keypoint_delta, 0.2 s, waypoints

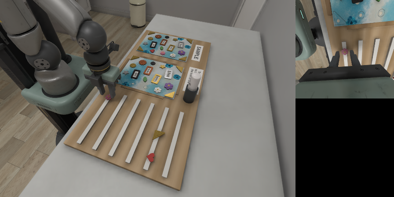R -143 449 386, 0 100 0, 94 0 -35, 33. Camera 503, 1 78 63, 100 -1 0

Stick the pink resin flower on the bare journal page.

R500506499
